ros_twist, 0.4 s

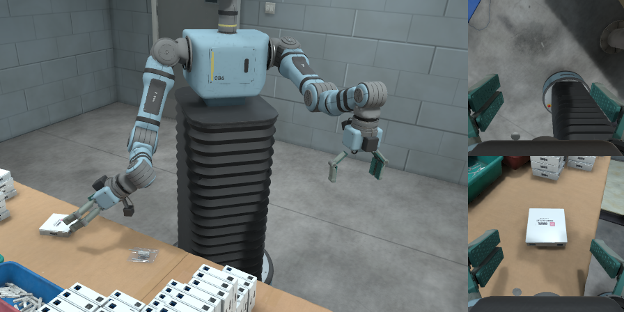R 333 -501 64, -31 -74 -60, -92 38 0, 120. L 553 212 207, 0 0 -100, 0 -100 0, 120. Camera 1341 -380 699, -86 28 -43, 29 96 4

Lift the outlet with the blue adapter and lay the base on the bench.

right_twist: {linear: {x: -0.026, y: -0.060, z: -0.059}, angular: {x: 0.00, y: 0.00, z: 0.00}}
right_gripper: {position: 0.104}
left_twist: {linear: {x: 0.000, y: 0.000, z: 0.000}, angular: {x: 0.00, y: 0.00, z: 0.00}}
left_gripper: {position: 0.120}
